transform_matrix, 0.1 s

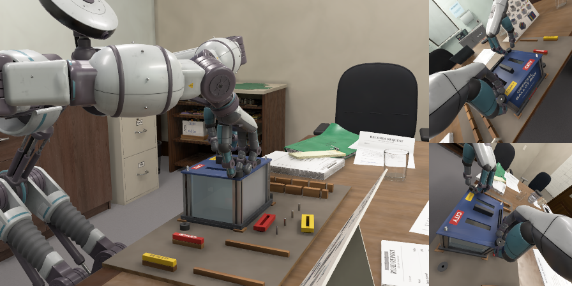R 725 -114 915, 0 -1 -100, 25 97 -1, 27, tips 21 34 153, 34 82 155, 9 81 154. L 587 78 915, -1 -1 -100, -89 45 0, 27, tips 21 -34 153, 34 -82 155, 9 -81 155. Base. Camera 1177 -1154 1223, -43 88 -21, 90 44 -1
right matrix: -0.967 0.254 0.002 0.725 0.254 0.967 -0.008 -0.114 -0.004 -0.007 -1.000 0.915; gripper: 0.027; thumb: 0.021 0.034 0.153; index: 0.034 0.082 0.155; middle: 0.009 0.081 0.154
left matrix: -0.446 -0.895 -0.008 0.587 -0.895 0.446 -0.008 0.078 0.010 0.003 -1.000 0.915; gripper: 0.027; thumb: 0.021 -0.034 0.153; index: 0.034 -0.082 0.155; middle: 0.009 -0.081 0.155
base: 0.000 0.000 0.000

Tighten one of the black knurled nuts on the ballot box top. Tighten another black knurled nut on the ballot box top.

right matrix: -0.991 -0.135 -0.005 0.726 -0.135 0.991 0.000 -0.114 0.005 0.001 -1.000 0.915; thumb: 0.020 0.034 0.153
left matrix: -0.070 -0.998 0.003 0.587 -0.998 0.070 0.000 0.077 0.000 -0.003 -1.000 0.916; middle: 0.009 -0.081 0.154
